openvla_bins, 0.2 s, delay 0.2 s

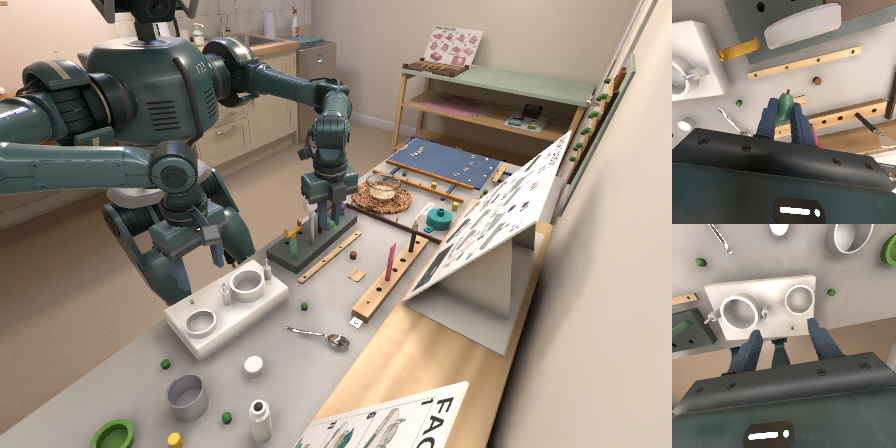R -242 85 626, -4 81 59, -56 47 -68, 63. L -15 -7 776, -3 79 61, 89 -26 37, 19. Base. Camera 605, 4 -81 -59

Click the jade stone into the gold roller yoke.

128 128 128 128 128 128 147 119 119 124 135 180 169 0 128 128 128
